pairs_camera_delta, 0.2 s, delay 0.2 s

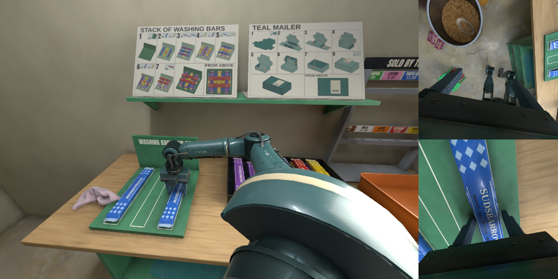R -139 228 609, -2 90 44, 100 5 -7, 59. L -454 154 17, 0 90 44, 57 -36 74, 110. Base. Head -55 26. Camera 507, 0 -90 -44

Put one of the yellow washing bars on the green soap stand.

R: position x=+14 y=-34 z=-15 rotation rx=-0.1 ry=+0.0 rz=+0.0 | L: position x=+0 y=+0 z=+0
